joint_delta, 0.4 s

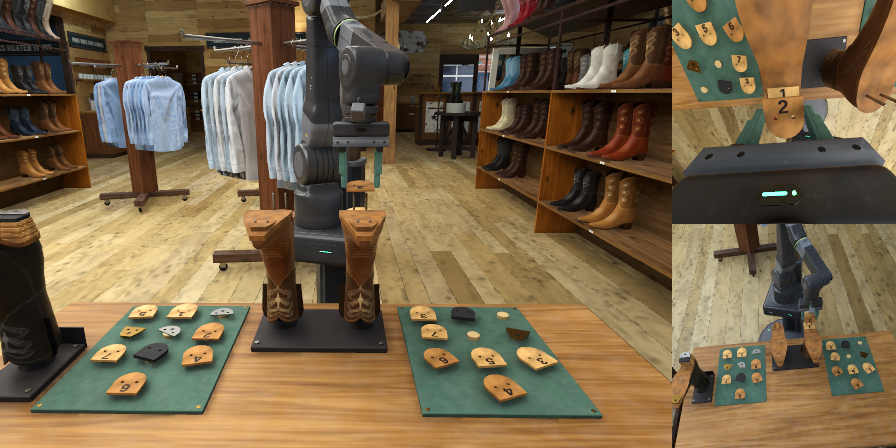R joints -43 15 98 0 67 26, 381 209 1033, 0 0 -100, 28 -96 0, 57. Torso joints 436. Base. Camera 1266 435 1209, -92 -29 -28, -30 95 -1

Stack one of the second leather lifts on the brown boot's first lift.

R486488539474437531489 B500500500
